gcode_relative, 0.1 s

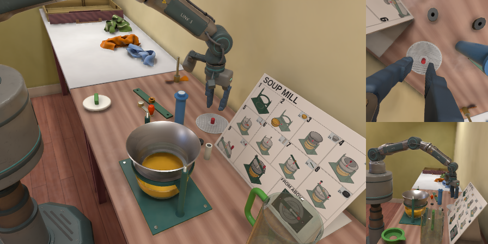R 622 -458 881, 9 0 -100, -14 99 -2, 33. Camera -125 -854 1413, 66 45 -60, 61 -79 8

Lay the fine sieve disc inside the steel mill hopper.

G91 G1 X5.4 Y0.9 Z-9.2 A0.0 B1.6 C1.7 S33.0
